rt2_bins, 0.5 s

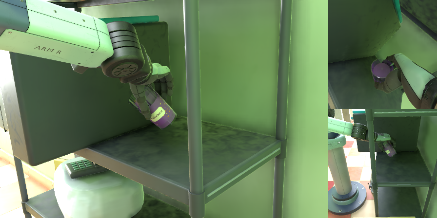R 496 242 117, 8 39 -92, 6 92 39, 50, tips 16 15 124, 21 80 125, 4 80 125, -12 73 121, -28 76 109. Camera 659 -498 316, -17 95 -27, 99 16 -5

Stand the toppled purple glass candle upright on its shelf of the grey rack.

0 133 117 129 120 181 81 160 127 128 128 128 128 128 128 128 128 128 128 128 128 128 128
